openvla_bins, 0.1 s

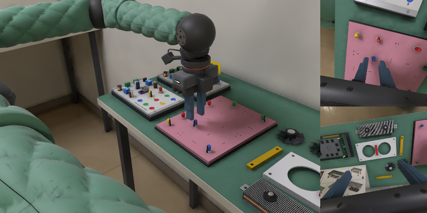R 320 -41 461, 5 86 50, -68 -34 65, 110. L 91 15 794, 5 86 50, 80 -34 49, 25. Base. Camera 459, -5 -86 -50

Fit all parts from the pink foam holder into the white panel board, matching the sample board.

128 128 128 128 128 128 255 128 132 130 128 128 128 59 128 128 128
